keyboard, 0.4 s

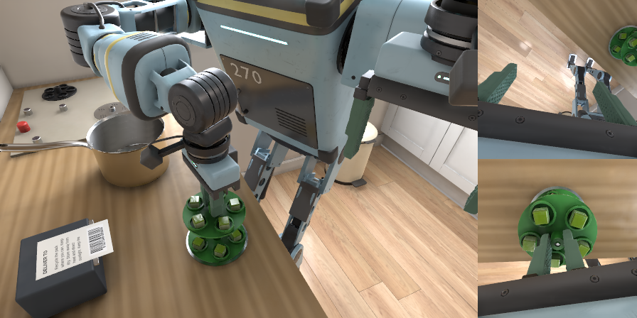R -50 401 356, 0 100 0, -54 0 84, 18. L 172 203 226, 0 100 0, -74 0 67, 110. Base. Camera 506, -1 64 77, 100 1 0

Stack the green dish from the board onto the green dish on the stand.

R> f42 x4
